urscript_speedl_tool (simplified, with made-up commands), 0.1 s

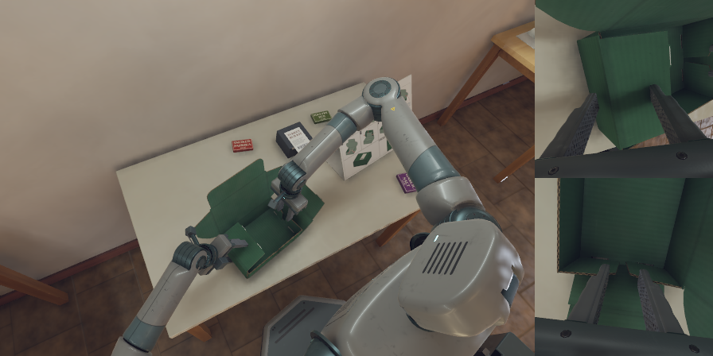R 107 1059 497, 0 100 1, -65 -1 76, 40. L -63 1059 348, 42 84 34, 64 -54 54, 71. Base. Camera 1149, 4 85 52, 100 -4 0

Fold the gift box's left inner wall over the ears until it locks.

right: speedl(in_tool([0.000, 0.000, 0.000, 0.00, 0.00, 0.00]), a=5)
right: rq_move(173)
left: speedl(in_tool([0.005, -0.022, 0.084, 1.08, -0.02, 0.02]), a=5)
left: rq_move(117)
set_base([0.000, 0.000, 0.00])
